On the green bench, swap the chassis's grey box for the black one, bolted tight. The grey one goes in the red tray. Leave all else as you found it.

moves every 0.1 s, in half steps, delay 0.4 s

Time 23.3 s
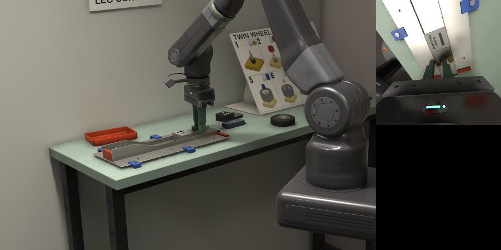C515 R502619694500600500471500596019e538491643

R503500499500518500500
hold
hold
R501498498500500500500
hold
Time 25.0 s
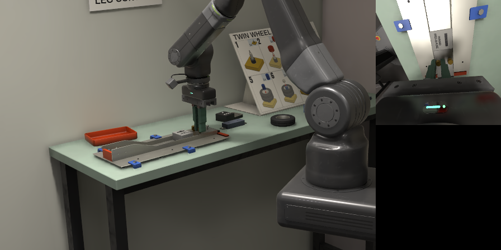C515 R502619694500600500436500577011e538491643

R502498496500390500500
R502498496500388500500
R502498496500388500500
R502498496500390500500
R504498497500390500500
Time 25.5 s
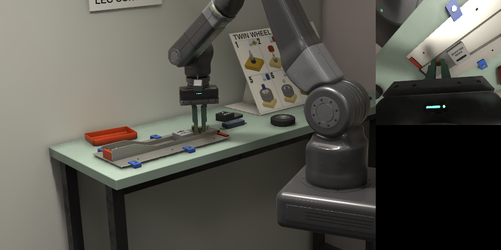C515 R502619694500600500401500483011e538491643

R504498497500390500500
R504498497500390500500
R504498497500388500500
R504498497500388500500
R504498497500390500500
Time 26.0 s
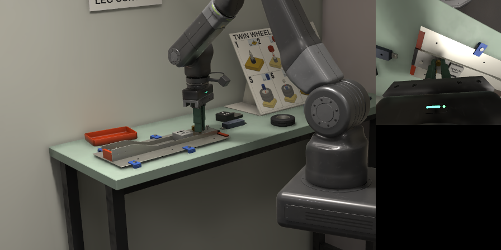C515 R502619694500600500466500406011e538491643

R504498497500390500500
R504498497500390500500
R503498499500390500500
R503498499500388500500
R503498499500392500500
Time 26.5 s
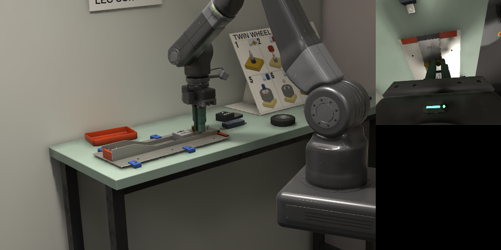C515 R502619694500600500564500423011e538491643

R503498499500410500500
R503498499500430500510
R503498499500458500508
R503498499500482500500
R501498498500494500500
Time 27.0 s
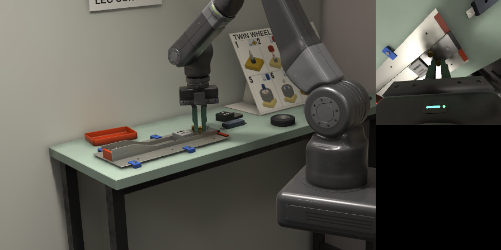C515 R502619694500600500599500516011e538491643

hold
R501500498
hold
hold
hold
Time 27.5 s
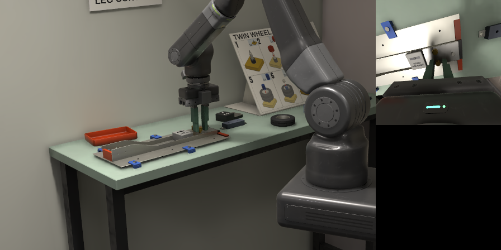C515 R502619694500600500587500549019e538491643

R501498498502546501500
R501498498502594501500
R501498498500610500500
R501498498500610500500
R501498498500610500500
R501498498500610500500
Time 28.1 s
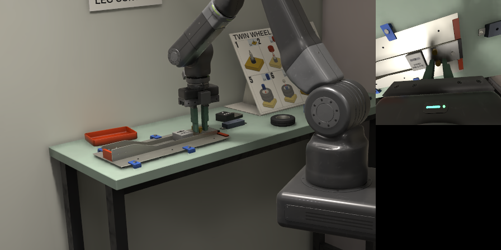C515 R502619694500600500589500546019e538491643

R503500499500610500500
R503500499500612500500
R501498498500612500500
R501498498500610500500
R501498498500610500500
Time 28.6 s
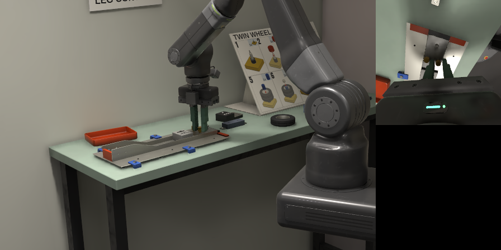C515 R502619694500600500585500447019e538491643

R501498498500610500500
R501498498500610500500
R502498496500610500500
R501498498500612500500
R501498498500612500500
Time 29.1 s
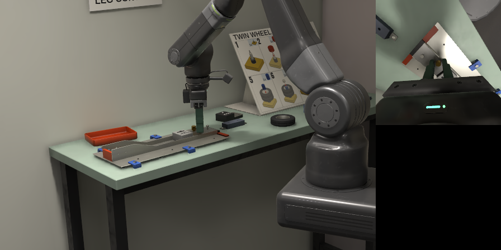C515 R502619694500600500487500401019e538491643

R503500499500610500500
R503500499502610501500
R501498498502610501500
R502498496500610500500
R501498498500612500500
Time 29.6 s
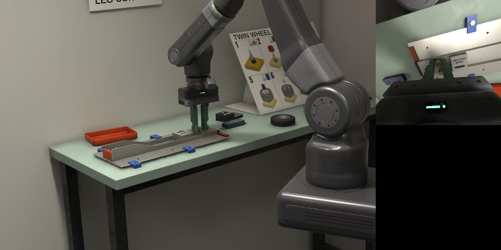C515 R502619694500600500408500462019e538491643

R501498498500612500500
R501498498500610500500
R503500499500610500500
R503500499500610500500
R501498498502608501500
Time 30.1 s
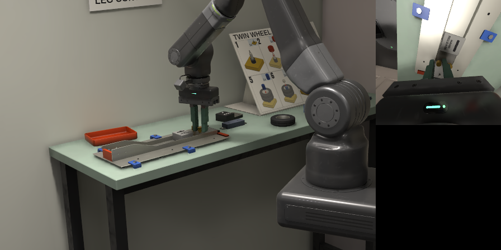C515 R502619694500600500421500561019e538491643

R501498498502592501500
R501498498500570500481
R501498498500542500500
R501498498500518500500
hold
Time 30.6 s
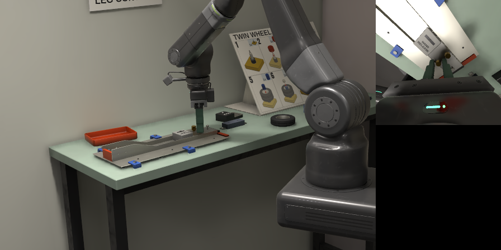C515 R502619694500600500502500600019e538491643

hold
hold
hold
hold
R501500498500454500500
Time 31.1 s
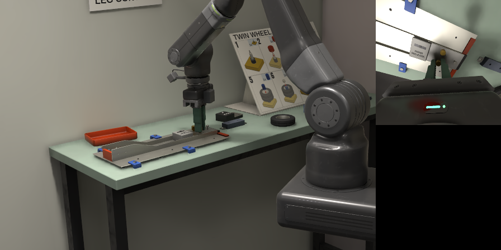C515 R502619694500600500546500589012e538491643

R501498498500408500500
R501498498500390500500
R502498496500390500500
R502498496500390500500
R502498496500390500500
R502498496500390500500
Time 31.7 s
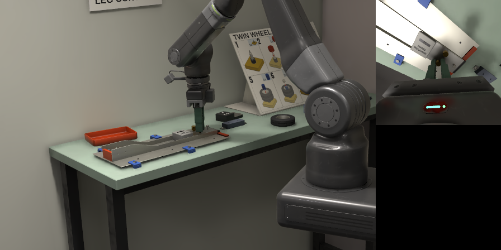C515 R502619694500600500513500599011e538491643

R502498496500388500500
R502498496500388500500
R502498496500390500500
R502498496500390500500
R502498496500390500500
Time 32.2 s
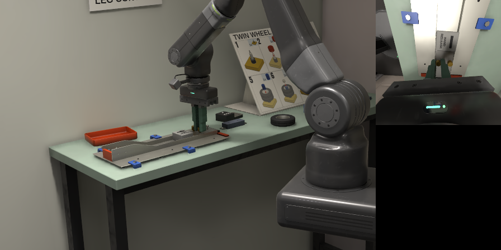C515 R502619694500600500421500562011e538491643

R502498496498390499500
R502498496498390499500
R502498496500388500500
R502498496500388500500
R502498496500390500500
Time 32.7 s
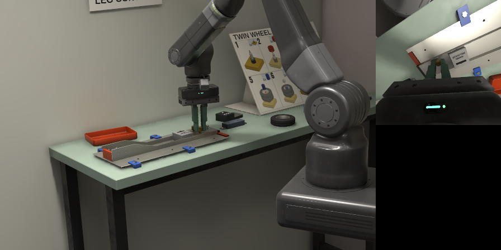C515 R502619694500600500407500463011e538491643

R504498497500390500500
R504498497500390500500
R504498497500390500500
R504498497500388500500
R504498497500388500500
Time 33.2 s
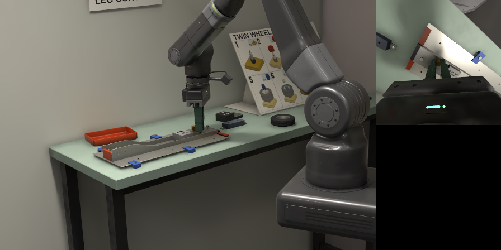C515 R502619694500600500486500401011e538491643

R504498497500390500500
R504498497500390500500
R504498497500390500500
R502498496500392500500
R501498498500408500500
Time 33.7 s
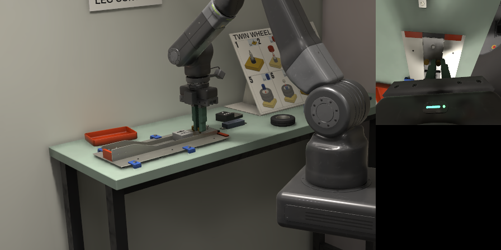C515 R502619694500600500572500430011e538491643

R501496498500430500500
R503494499500458500500
R503492499500482500500
hold
hold
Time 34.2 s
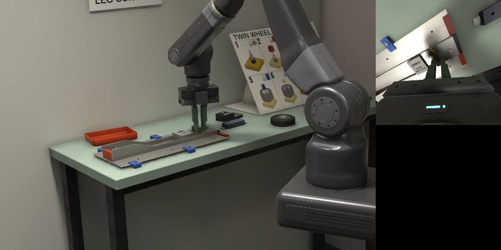C515 R502619694500600500595500531011e538491643

R501494498500500500510
R501496498500500500508
R501498498
R501498498500508500500
R501498498500546500500
R501500498500588500500
R501500498500608500500
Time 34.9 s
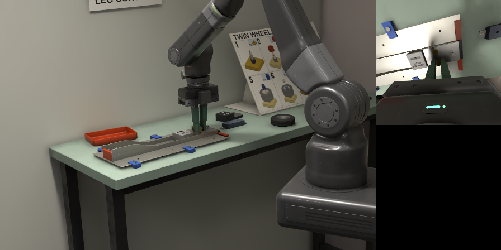C515 R502619694500600500587500549011e538491643

R503500499500610500500
R504498497500610500500
R502498496500610500500
R501498498501610498500
R501500498501612498500
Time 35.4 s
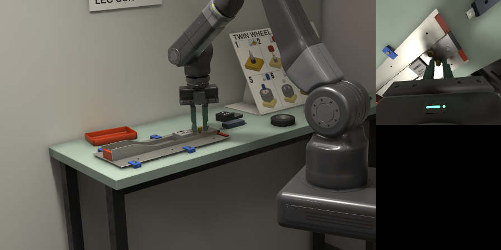C515 R502619694500600500600500497019e538491643

R501500498500612500500
R501498498500610500500
R503498499500610500500
R501498498500610500500
R501498498500610500500
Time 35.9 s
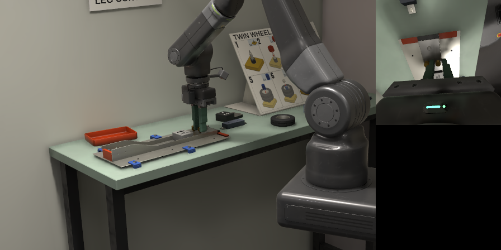C515 R502619694501600500547500412019e538491643

R501498498502610501500
R501498498502612501500
R501498498500612500500
R503498499500610500500
R503500499500610500500
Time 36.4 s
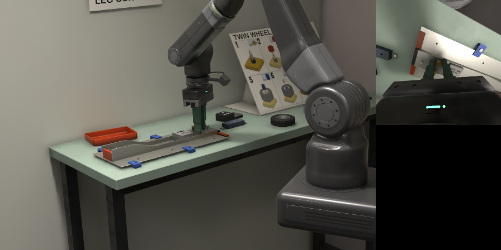C515 R502619694500600499448500415019e538491643

R501500498500610500500
R501498498500610500500
R501498498500612500500
R501498498502612501500
R501498498502610501500
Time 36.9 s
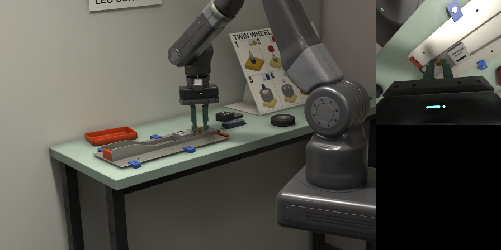C515 R502619694500600500400500502019e538491643

R502498496500610500500
R503498499500610500500
R503498499500608500500
R501498498502592501500
R501500498502570501481
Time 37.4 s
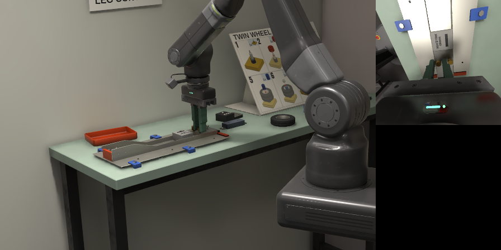C515 R502619694500600500452500588019e538491643

R501500498500542500500
R503498499500518500500
hold
hold
hold
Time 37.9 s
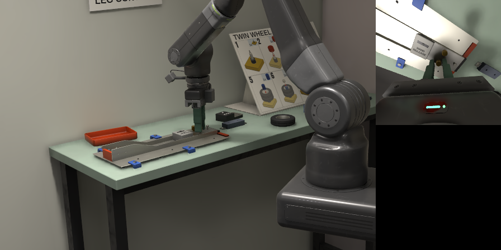C515 R502619694500600500538500592019e538491643

hold
R502498496500460500500
R502498496500418500500
R502498496500404500500
R502498496500402500500
R502498496500400500500
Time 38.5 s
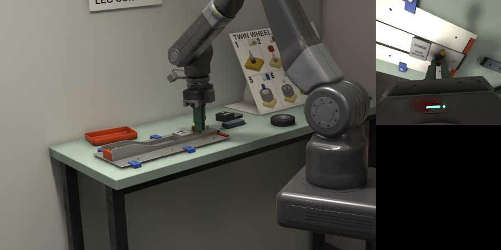C515 R502619694500600500542500591011e538491643

R502498496500402500500
R502498496500402500500
R502498496500402500500
R502498496500402500500
R502498496500400500500
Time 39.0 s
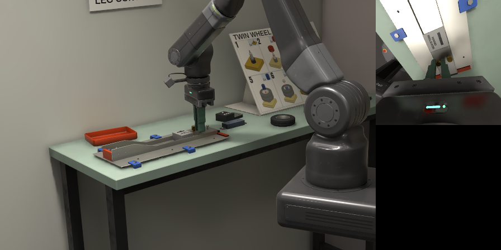C515 R502619694500600500455500589011e538491643

R502498496500400500500
R502498496500402500500
R502498496500402500500
R502498496498404499500
R502496496500416500500
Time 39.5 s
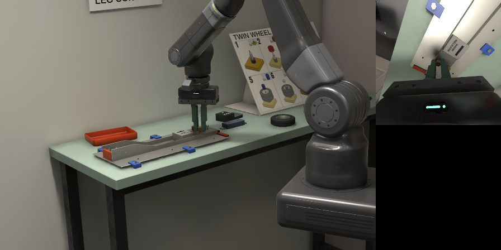C515 R502619694500600500402500518011e538491643

R502494496500432500500
R502492496500458500500
R502492496500480500500
hold
hold
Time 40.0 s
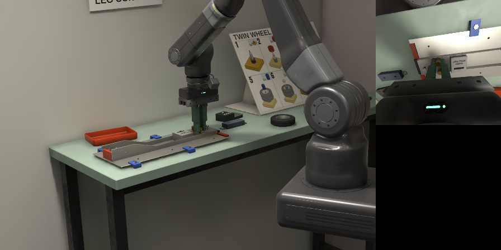C515 R502619694500600500421500438011e538491643

R502490496500460500500
R502490496500418500500
R502490496500404500500
R504490497500402500500
R504490497501402498500
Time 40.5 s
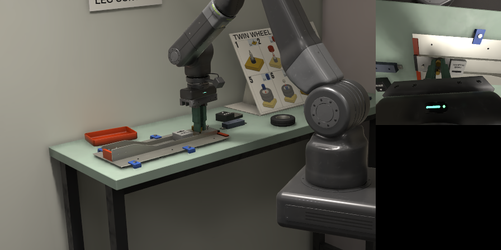C515 R502619694500600500434500425011e538491643

R504490497501402498500
R504490497500402500500
R504490497500402500500
R504490497501402498500
R504490497501402498500
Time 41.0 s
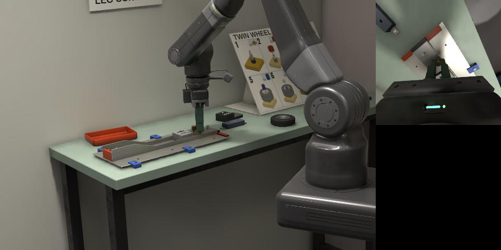C515 R502619694500600500518500402011e538491643

R504490497500402500500
R504490497500402500500
R504490497500402500500
R502490496500404500500
R502490496500416500500
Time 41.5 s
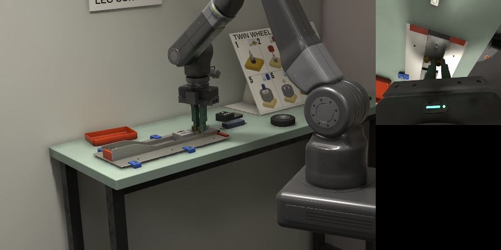C515 R502619694500600500589500454011e538491643

R502490496500432500500
R504490497500458500500
R504490497500480500500
hold
hold
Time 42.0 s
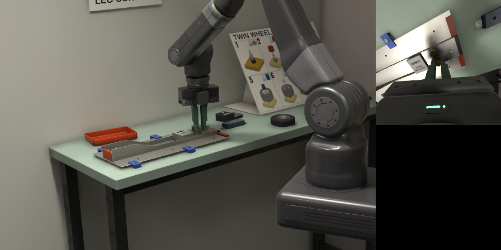C515 R502619694500600500593500536011e538491643

R502492496500500500510
R502494496500500500508
R502496496
R502498496500508500500
R501498498500548500500
R500500500500590500500
R500500500500608500500
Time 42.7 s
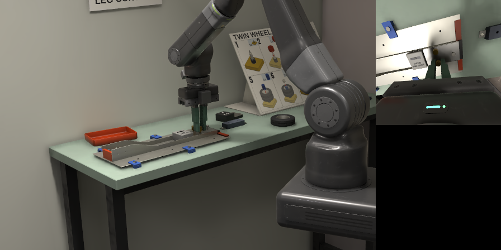C515 R502619694500600500587500550011e538491643

R501498498500610500500
R501498498500610500500
R501498498500610500500
R501498498500610500500
R503498499500610500500
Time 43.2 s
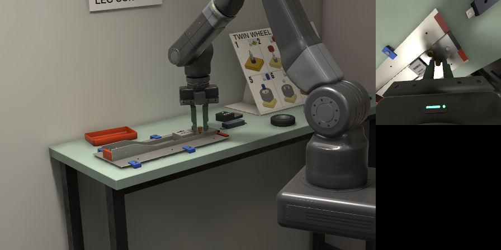C515 R502619694500600500600500496019e538491643

R503498499501610498500
R501498498501610498500
R501498498500612500500
R501498498500612500500
R501498498500610500500
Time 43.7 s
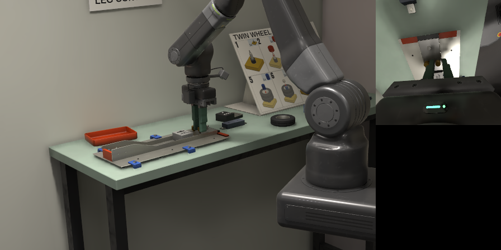C515 R502619694500600500548500412019e538491643

R501498498500610500500
R503498499502612501500
R501498498502610501500
R502498496500610500500
R501500498500610500500
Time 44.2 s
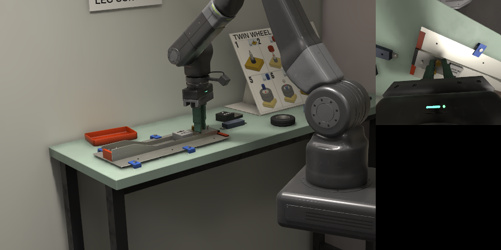C515 R502618694500600500448500415019e538491643

R501500498500610500500
R501498498499612502500
R503498499500612500500
R503498499500610500500
R501498498502610501500
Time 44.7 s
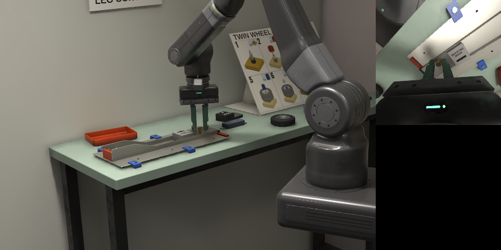C515 R502618694500600500400500502019e538491643

R501498498502610501500
R501498498500610500500
R501498498500608500500
R501498498500592500500
R502498496500570500481
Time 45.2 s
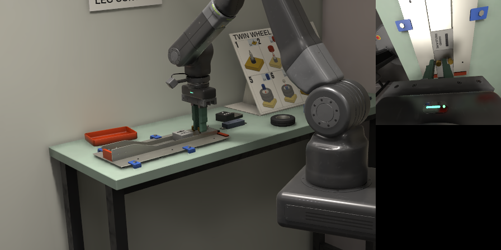C515 R502618694500600500452500588019e538491643

R503500499500542500500
R503500499500518500500
hold
hold
hold
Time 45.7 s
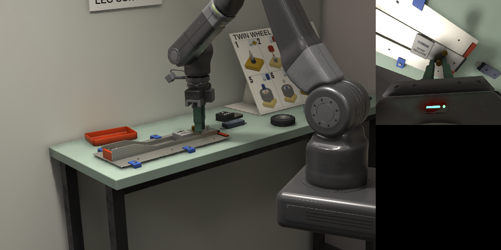C515 R502618694500600500538500592019e538491643

hold
R501498498500460500500
R501498498500418500500
R501498498500404500500
R502498496500404500500
R502498496500402500500
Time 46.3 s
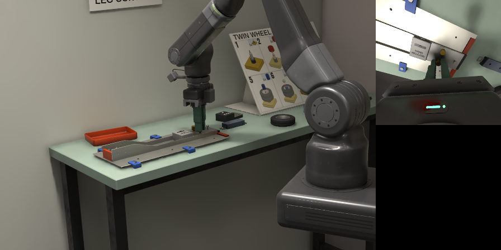C515 R502618694500600500545500589011e538491643

R502498496500402500500
R502498496500402500500
R502498496500402500500
R502498496500402500500
R502498496500404500500
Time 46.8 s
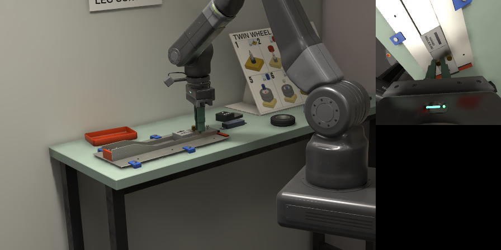C515 R502618694500600500463500593011e538491643

R502498496500404500500
R503498495500402500500
R502498496498402499500
R502498496498404499500
R502498496500416500500
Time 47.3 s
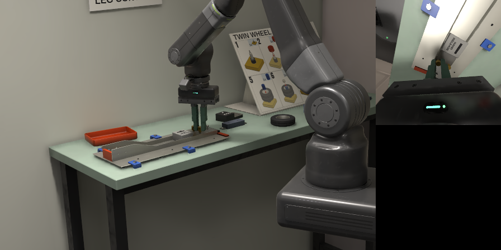C515 R502618694500600500406500535011e538491643

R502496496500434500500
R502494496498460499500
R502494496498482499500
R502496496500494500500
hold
